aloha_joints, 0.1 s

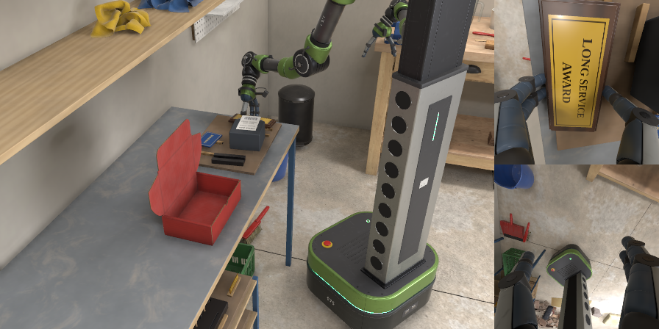R joints 40 14 83 40 -101 88, 484 -463 124, 0 0 -100, -51 -86 0, 126, tips 0 -75 146, 12 74 147, -12 74 147. L joints 3 15 63 -40 -107 -64, 471 324 30, -16 8 -98, -53 83 15, 79, tips 0 46 145, 12 -50 146, -12 -50 147. Torso joints 755. Base. Camera -1025 1384 1026, 68 -48 -55, -58 -81 -2
[0.058, 0.266, 1.103, -0.706, -1.861, -1.125, 0.63, 0.000, 0.046, 0.145, 0.012, -0.050, 0.146, -0.012, -0.050, 0.147, 0.692, 0.248, 1.449, 0.705, -1.761, 1.534, 1.00, 0.000, -0.075, 0.146, 0.012, 0.074, 0.147, -0.012, 0.074, 0.147, 0.755, 0.000, 0.000, 0.000]

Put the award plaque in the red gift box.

[0.059, 0.247, 1.185, -0.718, -1.905, -1.173, 0.51, 0.000, 0.024, 0.142, 0.012, -0.026, 0.144, -0.012, -0.033, 0.146, 0.692, 0.248, 1.449, 0.705, -1.761, 1.534, 1.00, 0.000, -0.075, 0.146, 0.012, 0.074, 0.147, -0.012, 0.074, 0.147, 0.756, 0.000, 0.000, 0.000]
